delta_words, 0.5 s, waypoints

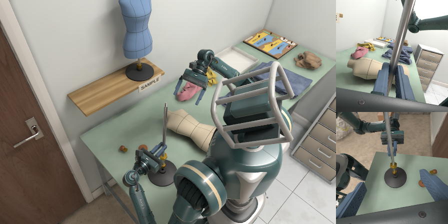R 114 794 824, -40 64 -65, -88 -8 46, 100. L 12 947 659, 61 0 79, 79 0 -61, 13. Base. Camera 1201, 3 74 68, 100 -4 0

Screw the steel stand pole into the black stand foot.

R right 0 L down 24 away 1 tipaway 0 close 13 B500500500
